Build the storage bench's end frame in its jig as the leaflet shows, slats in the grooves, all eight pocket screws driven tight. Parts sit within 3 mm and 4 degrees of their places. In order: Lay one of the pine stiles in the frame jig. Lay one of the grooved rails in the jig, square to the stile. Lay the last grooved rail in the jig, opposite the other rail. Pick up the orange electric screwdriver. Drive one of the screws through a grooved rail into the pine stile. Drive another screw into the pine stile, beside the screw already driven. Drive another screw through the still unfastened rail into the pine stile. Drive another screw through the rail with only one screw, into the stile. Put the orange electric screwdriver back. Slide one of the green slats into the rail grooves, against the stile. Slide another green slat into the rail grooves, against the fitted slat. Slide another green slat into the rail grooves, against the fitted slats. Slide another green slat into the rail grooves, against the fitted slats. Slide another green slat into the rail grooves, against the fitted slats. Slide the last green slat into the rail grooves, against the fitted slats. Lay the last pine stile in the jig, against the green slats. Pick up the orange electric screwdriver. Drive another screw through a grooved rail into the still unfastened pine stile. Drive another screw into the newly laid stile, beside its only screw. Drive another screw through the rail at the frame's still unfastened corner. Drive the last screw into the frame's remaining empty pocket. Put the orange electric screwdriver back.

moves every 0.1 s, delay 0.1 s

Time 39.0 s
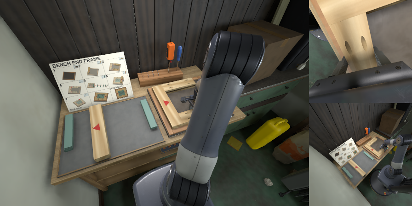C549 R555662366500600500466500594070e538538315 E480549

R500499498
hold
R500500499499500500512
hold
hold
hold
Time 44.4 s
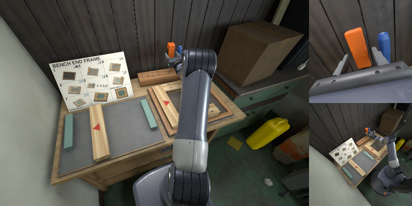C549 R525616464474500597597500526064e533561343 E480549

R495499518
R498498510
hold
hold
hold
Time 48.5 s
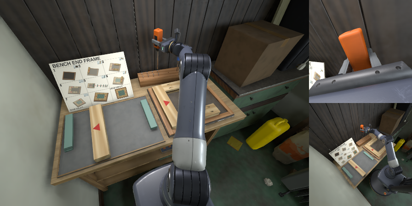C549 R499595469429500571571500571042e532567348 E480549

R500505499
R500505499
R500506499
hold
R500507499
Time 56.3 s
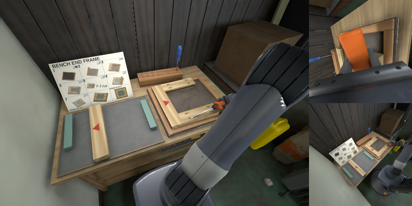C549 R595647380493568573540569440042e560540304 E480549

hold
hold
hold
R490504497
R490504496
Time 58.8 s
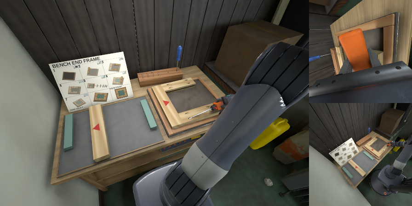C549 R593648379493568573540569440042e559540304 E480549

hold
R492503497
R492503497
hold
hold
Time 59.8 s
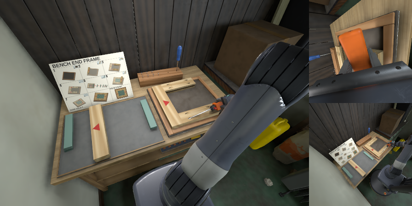C549 R592648379493568573540569440042e559540304 E480549

R492503497
hold
R491503497
hold
hold
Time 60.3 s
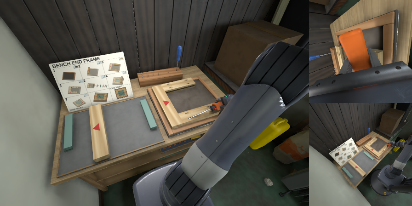C549 R592648379493568573540569440042e559540304 E480549

hold
R491502497
hold
hold
R491503497
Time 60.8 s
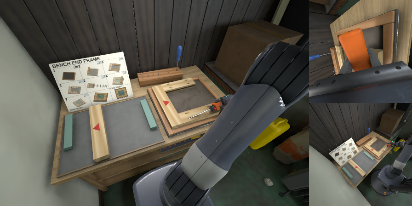C549 R591648379493568573540569440042e559540304 E480549

hold
hold
R491503497
hold
R491503497
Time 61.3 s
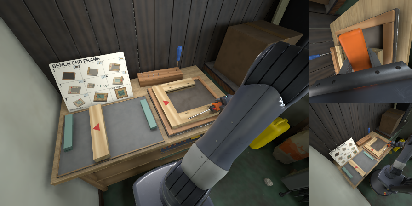C549 R591648379493568573540569440042e559540304 E480549

hold
R491503497
hold
R491503497
hold
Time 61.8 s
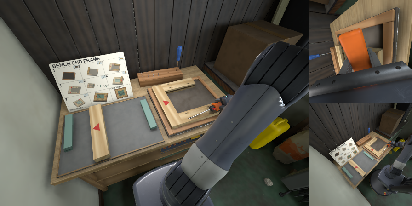C549 R591649378493568573540569440042e559540304 E480549

R491503497
hold
hold
R490504496
hold
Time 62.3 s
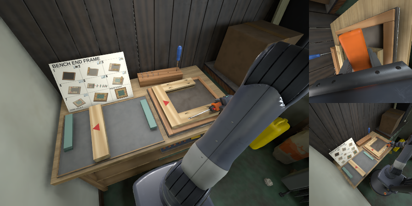C549 R590649379493567574540570441042e559540304 E480549

hold
R497502499
R504499501
R513495505
R522491508
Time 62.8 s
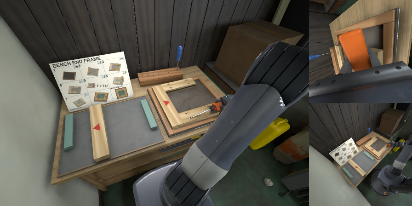C549 R592648379493568573541569440042e560540304 E480549

R528489510
R527487513501499499500
R511483519504497497500
R493480524507495495500
R477475531509492493500
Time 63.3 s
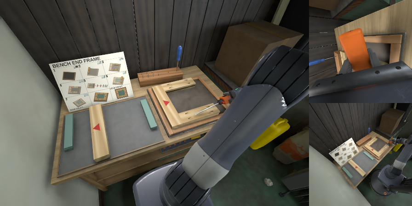C549 R602642387492566575545570444042e563542305 E480549

R469470537511490492500
R464467539513489491500
R462467537513488491500
R460467535513488491500
R458466534514487491500
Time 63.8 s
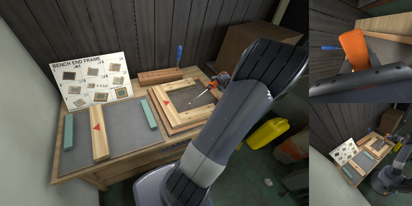C549 R585626407485550585565570470042e555540309 E480549

R456466533514487491500
R455467531514487491500
R454468529514487490500
R453469526514488490500
R451469524515487491500
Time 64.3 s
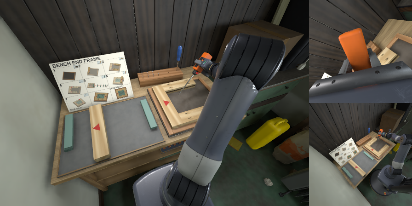C549 R560608425471531591580560505042e546539312 E480549

R449469523515486490500
R449472520515486489500
R447473518516486489500
R445476519516486490500
R445480522515486490500
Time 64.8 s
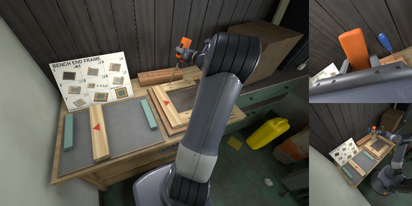C549 R532593437452513587584537540042e539540317 E480549

R448488527513488491500
R452495532511490493500
R453500536510491493500
R454502537509492493500
R458503534508493494500
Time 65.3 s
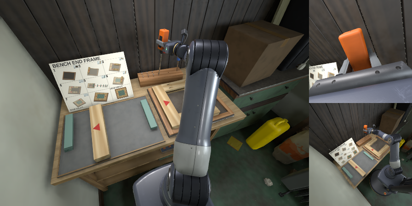C549 R504589454436503577577512563042e533549332 E480549

R464504530507494495500
R475508521505495497500
R487512511503497498500
R496508504
hold
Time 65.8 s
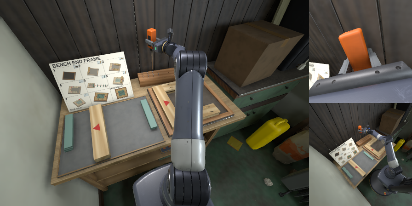C549 R489594466429500571571500571042e527563345 E480549

hold
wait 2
R501499499
R502499498
R502499498
hold
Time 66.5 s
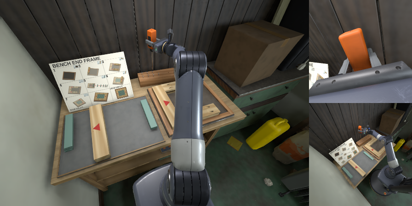C549 R489594466430501571571500570042e527564346 E480549

hold
R500502498
R500504498501500501500
R500505498
R500505499
R500504499
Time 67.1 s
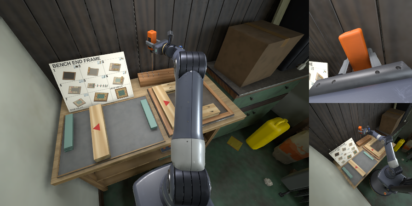C549 R489596466430500571571501570042e527565346 E480549

R500506499
R500507499
hold
hold
hold
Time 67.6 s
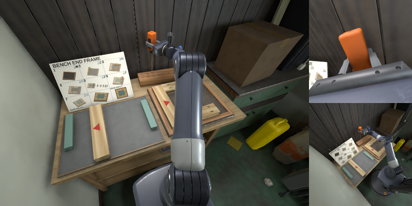C549 R489597466429499571571500571042e527565347 E480549

hold
hold
R500500500
R500494499
R500482499
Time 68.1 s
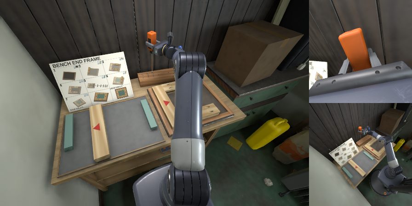C549 R489597466429499571571500571042e527565347 E480549

R500470498
R501466498
R501469499
R501480499
hold
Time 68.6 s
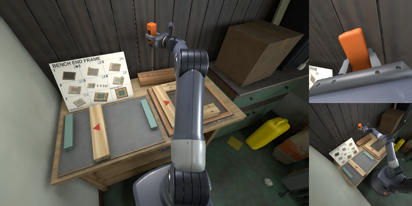C549 R489584466429500571571501571042e527561343 E480549

hold
R500498499
R501498497
R509496490498502501500
R519493482496504503500
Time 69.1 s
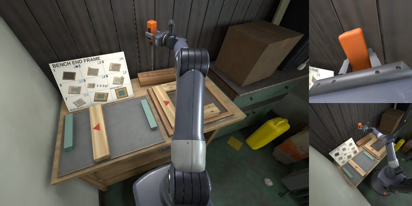C549 R490583465430500571571501570042e527560343 E480549

R529490472493506505500
R537490465491507506500
R542490461491508506500
R545492461490509507500
R548498466489510508500
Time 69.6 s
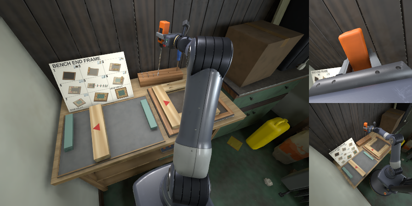C549 R508578449440504580579518559042e532545327 E480549

R553505472488511509500
R557514482486513509500
R558520490485513510500
R559525492485513510500
R557527490486513510500
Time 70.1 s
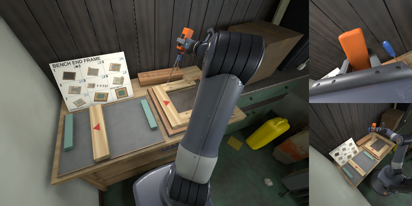C549 R538585438457517589584545532042e538538314 E480549

R554527487487513510500
R553529484487513509500
R552530481487512509500
R551531479487512509500
R550532477487512509500
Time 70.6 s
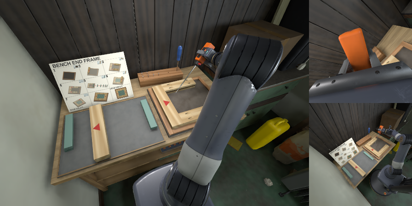C549 R568601430474533590577563499042e546539313 E480549

R547531476487512509500
R545532473487512508500
R543533471488511508500
R543533468488511509500
R542533466488511509500
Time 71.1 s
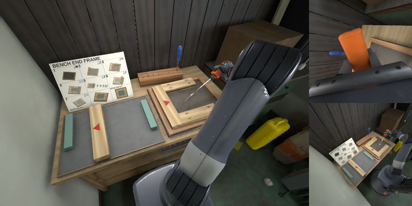C549 R593620416486551585562571467042e556542312 E480549

R538532466488511508500
R534531465488511508500
R527527468490509506500
R516522474493506505500
R501516483496504503500
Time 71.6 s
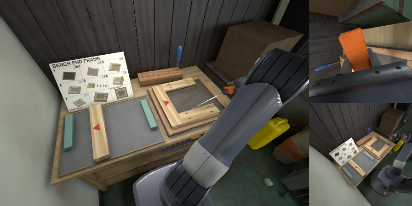C549 R612637398492566574543569443042e566546310 E480549

R489511490
R490504496
R496501498
hold
hold
hold
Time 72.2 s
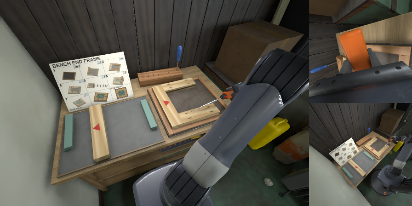C549 R609641395493568573541569440042e566546310 E480549

hold
R498498500
R497498500
hold
hold
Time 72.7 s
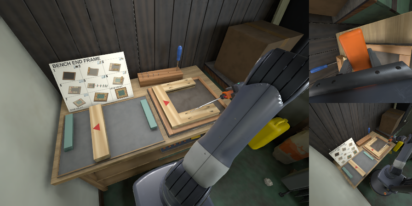C549 R609641395493568573541569440042e566546310 E480549

hold
R495501498
R490503496
R486504495
R483504494
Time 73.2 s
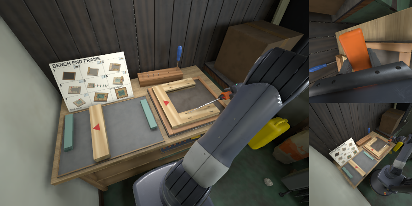C549 R606643394493568573541569440042e565545310 E480549

R482504493
R483503493
R485503494
R486503495
R488504495
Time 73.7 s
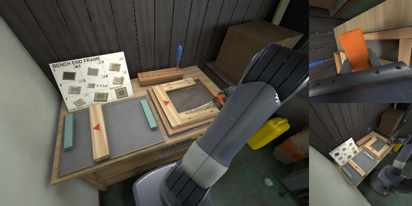C549 R597645391493568573541569440042e561543309 E480549

R489504495
R490503496
R490502496
R491502496
R490503496
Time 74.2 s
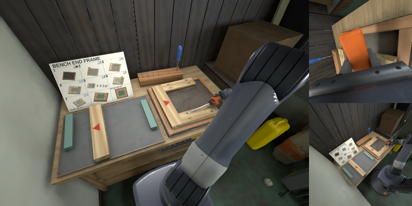C549 R593647389493568573541569440042e559542308 E480549

R490503497499499500500
R490503497
hold
R490503497
R489503497
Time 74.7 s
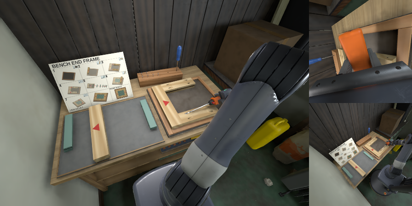C549 R592647388493568573540569440042e558541308 E480549

hold
hold
R489503497
hold
hold
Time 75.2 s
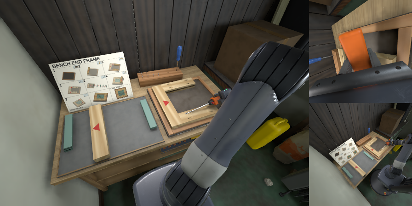C549 R591647388493568573541569440042e558541308 E480549

R489503497
hold
hold
R490504497
hold
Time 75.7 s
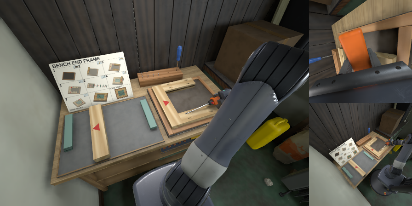C549 R591647388493568573541569440042e558541308 E480549

R490503497
R490503497
R490503497
hold
hold
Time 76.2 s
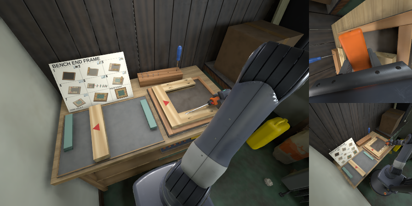C549 R591648388493568573541569440042e558541308 E480549

R490503497
hold
hold
R491503497
R491503497
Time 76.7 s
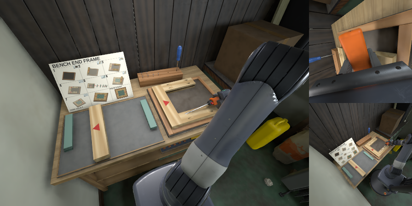C549 R590648388493568573541569440042e558541308 E480549

R491503497
hold
R491503497
hold
hold
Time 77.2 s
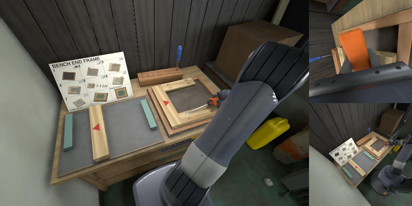C549 R590648388493568573541569440042e558541308 E480549

hold
hold
R492502497
R492502497
hold
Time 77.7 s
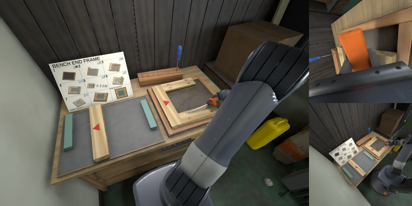C549 R589648388493568573541569440042e558541308 E480549

hold
hold
hold
hold
R492502497
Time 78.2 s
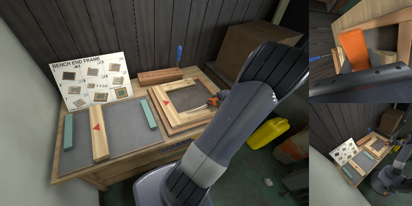C549 R589648388493568573541569440042e558541308 E480549

R492503497
hold
R492503497
hold
R491502497
